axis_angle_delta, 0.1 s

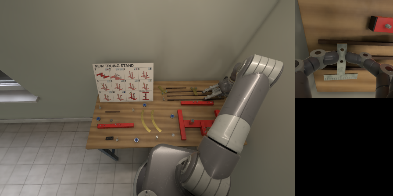R 686 -255 39, 2 4 -100, -24 97 3, 10, tips 0 -21 157, 30 118 163, 0 12 160, -30 116 164. Base. Camera 10 172 860, 54 12 -83, 22 -98 0

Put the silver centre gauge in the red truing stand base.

position: -2.0 2.4 4.0; rotation: 0.98 -0.15 -0.10 4.4; gripper: 0.0; thumb: 0.0 0.5 -0.2; index: 0.0 0.0 0.0; middle: 0.0 -0.7 -0.4; ring: 0.0 -0.3 0.2
base: 0.0 0.0 0.0
